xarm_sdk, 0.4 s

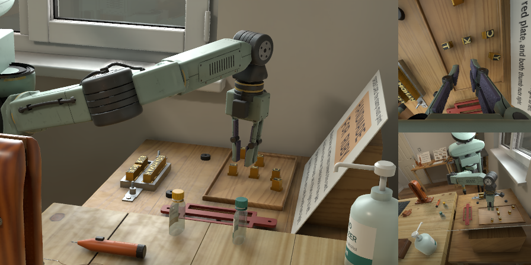R 755 14 78, -1 0 -100, 88 -48 -1, 24. Base. Camera 635 -1395 585, 1 95 -31, 100 0 4
arm.set_servo_cartesian([754.6, 13.6, 77.6, -179.2, 0.1, 61.1])
arm.set_gripper_position(168)
base.move(0.0, 0.0, 0.0)

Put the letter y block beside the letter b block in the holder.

arm.set_servo_cartesian([829.8, -10.4, 67.0, -180.0, 0.2, 55.6])
base.move(0.0, 0.1, 0.0)
